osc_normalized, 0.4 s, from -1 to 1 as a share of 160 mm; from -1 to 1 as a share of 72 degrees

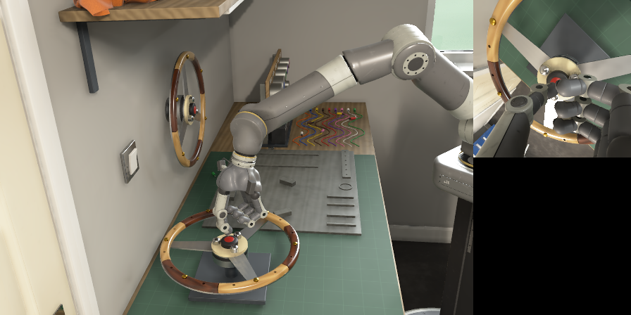R 734 -282 169, 29 -3 -96, -95 10 -30, 0, tips 0 -1 177, 30 14 132, 0 15 132, -30 14 133. Base. Camera 1310 634 879, -50 -75 -43, -81 58 -6

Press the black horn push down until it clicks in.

[-0.346, 0.134, 0.313, 0.006, 0.100, -0.001, 1.00, 0.000, 0.006, -0.008, 0.000, 0.000, 0.000, 0.000, 0.000, 0.000, 0.000, 0.000, 0.000, 0.000, 0.000, 0.000]
